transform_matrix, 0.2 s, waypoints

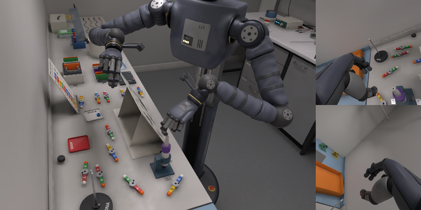R 552 -63 458, 55 33 -77, 53 58 62, 31, tips 15 23 124, 24 70 126, 6 70 125, -10 40 66, -21 39 59. L 438 118 276, 12 -14 -98, -97 21 -15, 43, tips 15 -18 124, 23 -76 125, 6 -76 125, -10 -40 66, -21 -39 60. Base. Camera 1081 496 902, -68 -47 -57, -60 80 6
right matrix: -0.649 0.528 0.548 0.552 0.747 0.578 0.329 -0.063 -0.143 0.623 -0.769 0.458; gripper: 0.031; thumb: 0.015 0.023 0.124; index: 0.024 0.070 0.126; middle: 0.006 0.070 0.125; ring: -0.010 0.040 0.066; little: -0.021 0.039 0.059
left matrix: -0.229 -0.966 0.120 0.438 -0.967 0.211 -0.144 0.118 0.114 -0.149 -0.982 0.276; gripper: 0.043; thumb: 0.015 -0.018 0.124; index: 0.023 -0.076 0.125; middle: 0.006 -0.076 0.125; ring: -0.010 -0.040 0.066; little: -0.021 -0.039 0.060
base: 0.000 0.000 0.000

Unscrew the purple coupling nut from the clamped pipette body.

right matrix: -0.713 0.481 0.510 0.543 0.674 0.669 0.313 -0.051 -0.191 0.567 -0.802 0.438; ring: -0.010 0.041 0.066
left matrix: -0.316 -0.948 0.044 0.417 -0.948 0.314 -0.051 0.096 0.035 -0.058 -0.998 0.261; gripper: 0.042; index: 0.024 -0.076 0.126; middle: 0.006 -0.076 0.126
base: 0.001 0.000 0.000
